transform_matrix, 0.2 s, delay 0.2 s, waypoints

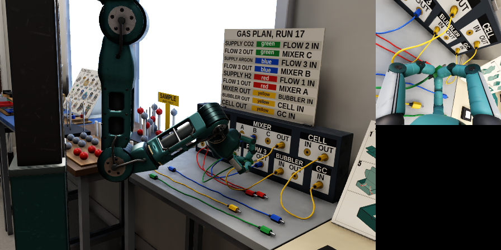R 448 31 119, 80 12 -59, 33 -90 27, 10, tips 0 -17 137, 6 4 133, -14 8 137. Base. Camera -50 -882 456, 31 93 -22, 95 -31 3
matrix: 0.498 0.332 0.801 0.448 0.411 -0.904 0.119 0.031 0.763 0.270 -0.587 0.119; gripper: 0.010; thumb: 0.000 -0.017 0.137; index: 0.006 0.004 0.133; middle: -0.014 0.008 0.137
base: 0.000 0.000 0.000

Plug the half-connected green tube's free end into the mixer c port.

matrix: 0.316 0.568 0.760 0.492 0.391 -0.808 0.441 0.103 0.864 0.158 -0.477 0.161; gripper: 0.000; thumb: 0.000 -0.009 0.132; index: 0.008 0.004 0.135; middle: -0.005 0.000 0.128
